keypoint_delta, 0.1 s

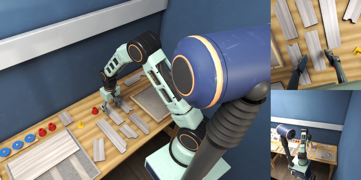R -105 925 725, 0 100 0, -74 0 -67, 72. Base. Camera 975, 3 72 69, 100 -4 0

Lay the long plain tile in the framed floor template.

R500518500498501499498500499
